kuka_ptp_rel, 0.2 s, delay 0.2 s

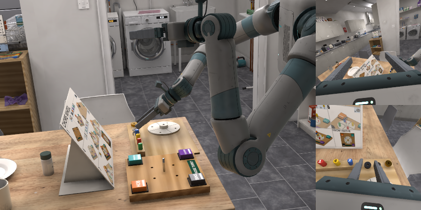R joints 57 48 -94 107 4 -60 -89, 691 -262 61, 78 -1 -63, -1 -100 0, 42. L joints 40 27 12 137 -108 87 0, 573 205 539, 70 -70 -14, -71 -70 -11, 128. Torso joints 755. Base. Camera 484 1402 738, 7 -94 -33, -100 -5 -6

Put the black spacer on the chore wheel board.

R: PTP_REL {A1 -0.44, A2 -0.98, A3 -0.38, A4 -2.45, A5 -0.74, A6 1.47, A7 0.67}
